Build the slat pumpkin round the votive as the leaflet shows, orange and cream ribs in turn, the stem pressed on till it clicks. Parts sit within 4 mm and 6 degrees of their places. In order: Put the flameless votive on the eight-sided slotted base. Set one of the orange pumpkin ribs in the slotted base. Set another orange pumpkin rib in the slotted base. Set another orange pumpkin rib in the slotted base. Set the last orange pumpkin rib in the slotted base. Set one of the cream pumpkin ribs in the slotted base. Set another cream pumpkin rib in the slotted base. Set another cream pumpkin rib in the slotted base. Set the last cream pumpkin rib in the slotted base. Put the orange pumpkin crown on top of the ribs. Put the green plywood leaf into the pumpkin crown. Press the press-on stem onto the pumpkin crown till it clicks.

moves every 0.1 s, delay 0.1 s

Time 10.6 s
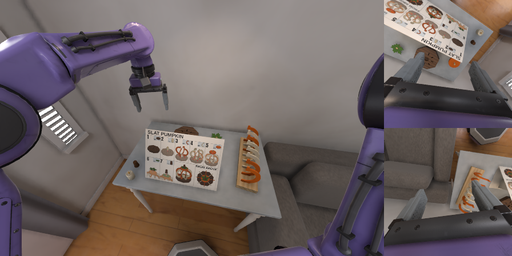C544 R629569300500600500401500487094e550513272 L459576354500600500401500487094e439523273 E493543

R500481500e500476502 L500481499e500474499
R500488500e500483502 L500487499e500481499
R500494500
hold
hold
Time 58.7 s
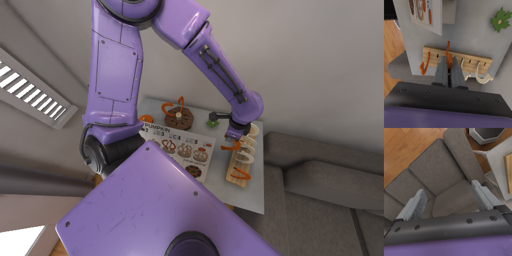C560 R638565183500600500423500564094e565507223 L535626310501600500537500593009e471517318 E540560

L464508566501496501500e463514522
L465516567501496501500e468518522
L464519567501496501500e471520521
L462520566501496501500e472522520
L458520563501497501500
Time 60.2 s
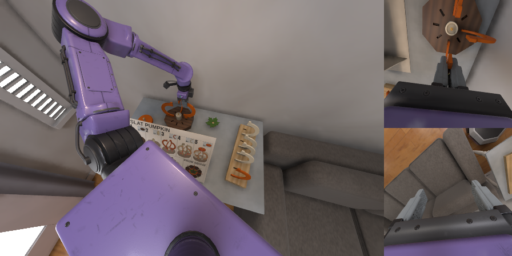C560 R638565183500600500423500564094e565507223 L487647370500600500525500597009e432538336 E540560

hold
L499500499
L499502500
L499505500
L500506500
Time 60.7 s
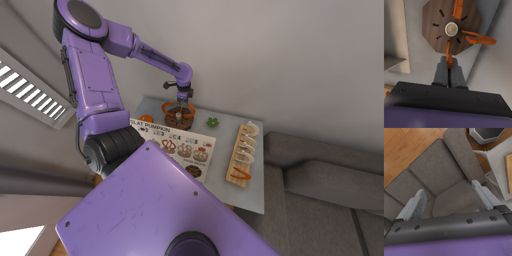C560 R638565183500600500423500564094e565507223 L487647370500600500525500597009e433538336 E540560

L500506500
L500506500
L500506500
L500506500
L500506500
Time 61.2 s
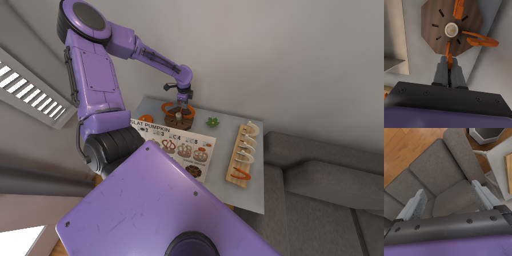C560 R638565183500600500423500564094e565507223 L487650370500600500525500597009e434539337 E540560

L500506500
L500506499
L500506499
L500507500
L500506500
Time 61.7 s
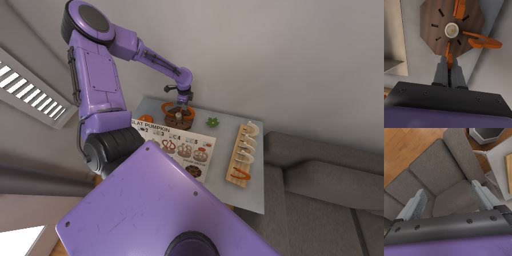C560 R638565183500600500423500564094e565507223 L487653370500600500525500597009e435541338 E540560

L500506500
L500506500
L500506500
L500504500
hold
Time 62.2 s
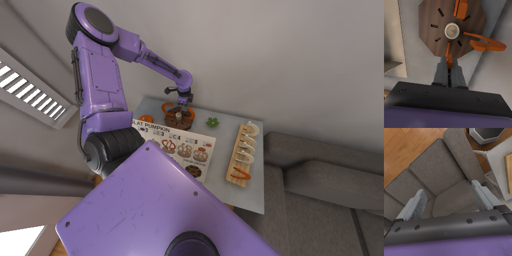C560 R638565183500600500423500564094e565507223 L487656370500600500525500597009e436542339 E540560

hold
hold
L500501501500500500500
hold
hold
hold
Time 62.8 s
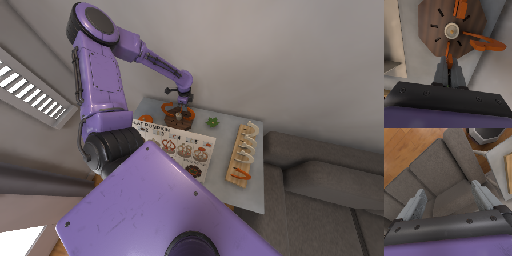C560 R638565183500600500423500564094e565507223 L487656370500600500525500597009e436542339 E540560

L500500500
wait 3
L500500500500500500513
hold
hold
L500494500
L500485500
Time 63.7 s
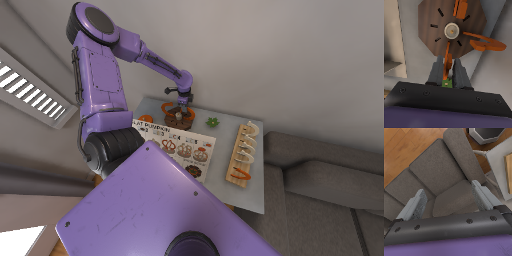C560 R638565183500600500423500564094e565507223 L487656370500600500525500597022e436542339 E540560

L501470498500502499500
L503456494500505500500
L511450484500515500500e483481483
L520453471500529500503
L529463460499541500500
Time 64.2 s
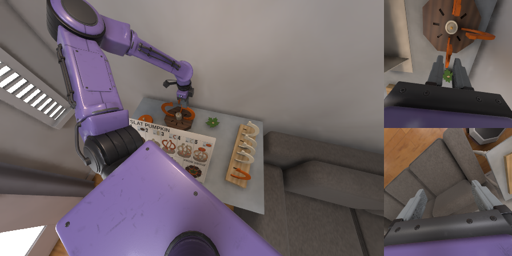C560 R638565183500600500423500564094e565507223 L488642368500600501531499595022e432535334 E540560

L533472455500547501500
L534479453500549501500
L534482452500549501500e510498502
L534482452499549500500
L534482452499549500500
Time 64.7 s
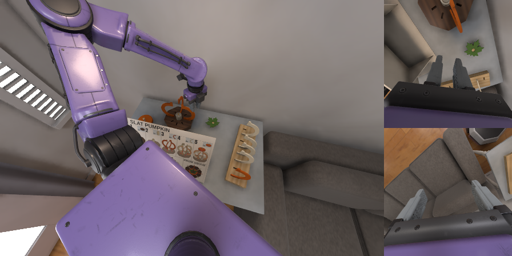C560 R638565183500600500423500564094e564507223 L502629349500600501585500553025e432531331 E540560

L534482453499549500500
L535482453499549500500
L535482452499549500500
L535482452499549499500e530498504
L534485452499549499500e533500504
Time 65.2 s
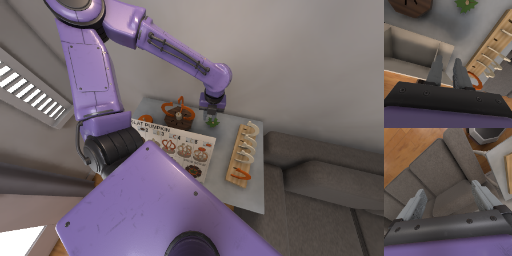C560 R638565183500600500423500564094e565507223 L517621328499600501598501480025e443529332 E540560

L534488452499549499500e537502504
L534498452499549500500e544505503
L535509452499549500500e550511503
L536522453499549499500
L536532452499549499500
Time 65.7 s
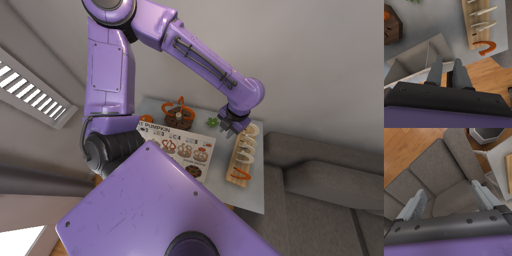C560 R638565183500600500423500564094e565507223 L533617307499600501557501418025e461530333 E540560

L534538453499548499500
L533539454499546499500
L529538459499541499500
L525536465499535499500e543536493
L519531474499526499500
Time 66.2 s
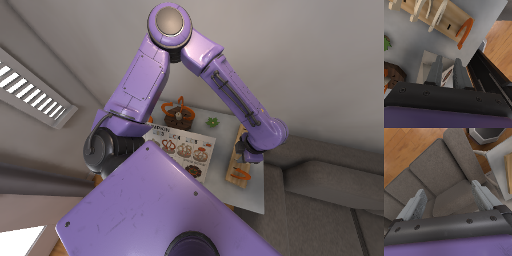C560 R638565183500600500423500564094e564507223 L547633287499600501489501401025e487541331 E540560

L513526482499518499500
L507518490499511499500
hold
L501503499
hold
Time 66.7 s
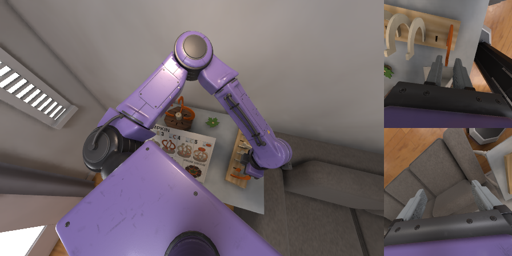C560 R638565183500600500423500564094e564507223 L553643279499600500461500408025e497551329 E540560

hold
L500508500
L500517501
L500527501
L500530501
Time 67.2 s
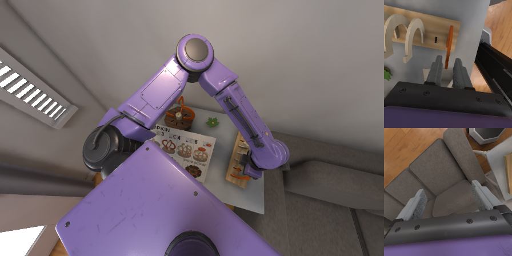C560 R638565183500600500423500564094e565507223 L553647279500600500461500408025e498553329 E540560

L500528500
L500522500e505515500
L500513500
hold
hold
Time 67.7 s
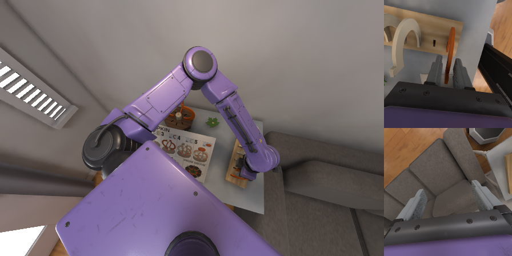C560 R638565183500600500423500564094e564507223 L553657279500600500461500408025e501560329 E540560

hold
L500499500500500500475
hold
hold
hold
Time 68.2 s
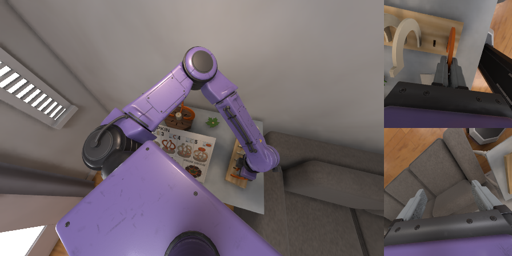C560 R638565183500600500423500564094e565507223 L553657279500600500461500408009e501560329 E540560

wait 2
L499491500
L499480501500498500500
L499467503500495500500
L497459507500491500500e484474504
L495449516500481500500e475466506
L492441526500471500500e466460506
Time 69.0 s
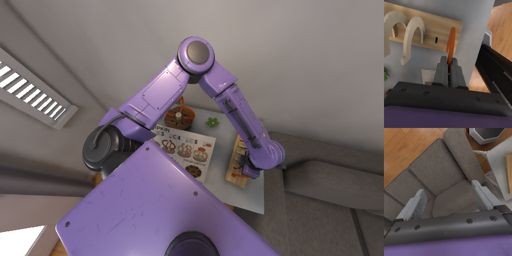C560 R638565183500600500423500564094e564507223 L553647280500600500466500406009e497553330 E540560

L490436533500461500500e459455504
L488438537500456501500e457457501
L487450539500453501500e459464499
L486465541500451501500
L485483542500450501500
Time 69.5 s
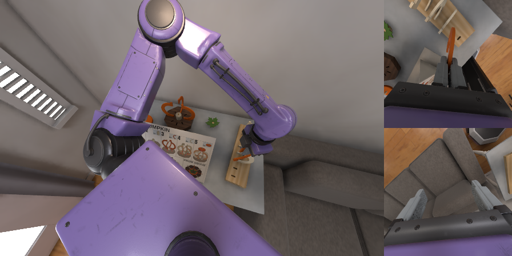C560 R638565183500600500423500564094e565507223 L549621294501600500522499403009e480535331 E540560

L484496542500450501500
L482506541500450501500
L481509540500450501500
L479510539500450500500e480492498
L478510538500451500500e481493498
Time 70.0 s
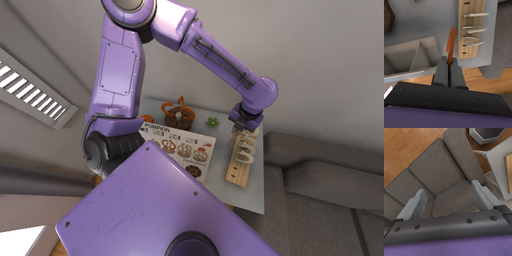C560 R638565183500600500423500564094e565507223 L541619312500600500584500446009e467527330 E540560

L476511537501451500500e481493498
L475510536501451501500
L472510534500451501500
L471510533500451501500
L469511531500451500500
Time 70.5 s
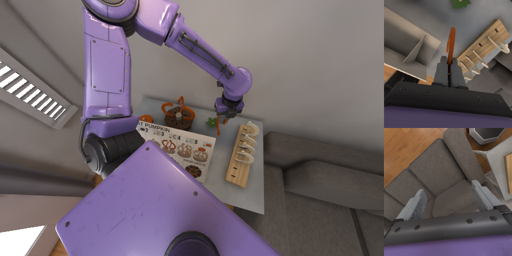C560 R638565183500600500423500564094e565507223 L530624329500600500598500520009e459524329 E540560

L468510530501450501500
L466510528500450501500e488491491
L465510526500451501500e490492491
L464511524500451500500e490492491
L463511523501451501500e494491490
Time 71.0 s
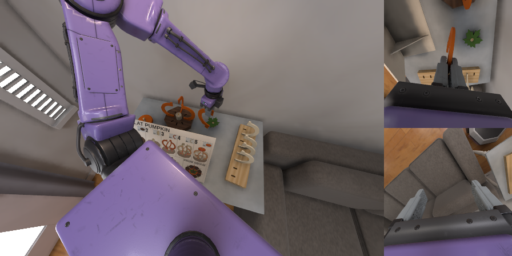C560 R638565183500600500423500564094e565507223 L516628342500600499555500583009e453520325 E540560

L462510521500451501500e496491489
L461510520500451501500e498491489
L460510518500451500500e499492490
L459510517500451500500e501493492
L459510516500451501500e502494493
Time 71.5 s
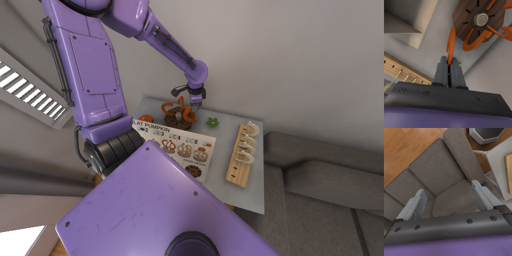C560 R638565183500600500423500564094e565507223 L499633352500600500482501598009e451516321 E540560

L459511515500451501500e503496495
L460511514500452501500e503498497
L461512512500454501500e503500500
L465516510500460501500
L471520508501466500500
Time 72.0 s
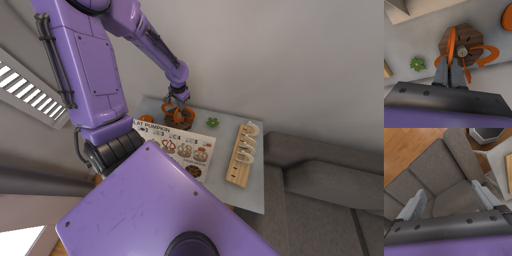C560 R638565183500600500423500564094e565507223 L480638358500600499419501559009e451515319 E540560

L479522506501476500500
L487520504500484500500
L493514502
L498506500500497500500
L500501500
